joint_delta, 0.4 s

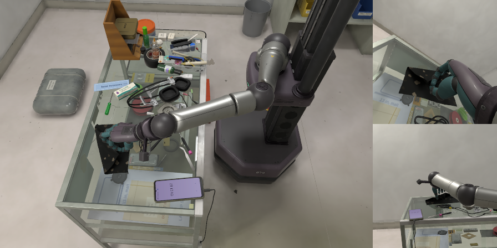R joints -71 82 -88 44 48 50 45, 657 486 792, 31 -3 -95, 95 -10 31, 14, tips 14 33 122, 20 40 111, 5 84 111, -13 107 122, -32 96 106. Torso joints 470. Camera 385 966 1631, 3 -58 -81, -100 -6 0

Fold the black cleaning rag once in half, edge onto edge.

R479518491527496508531486t503506499i499495496m500499500
